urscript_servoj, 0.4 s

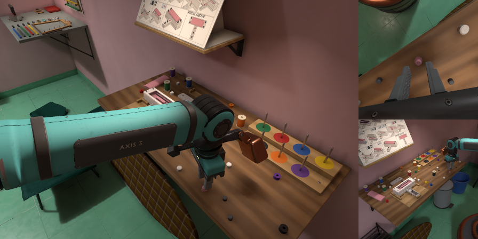R joints 10 -12 117 0 75 12, 518 -82 51, 0 0 -100, 39 92 0, 28. Camera 214 -334 588, 51 59 -63, 74 -67 -3
servoj([0.1798, -0.2086, 2.0360, 0.0033, 1.3128, 0.2168])
rq_move(189)

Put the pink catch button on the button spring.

servoj([0.1810, -0.2001, 2.0609, 0.0042, 1.2802, 0.2173])
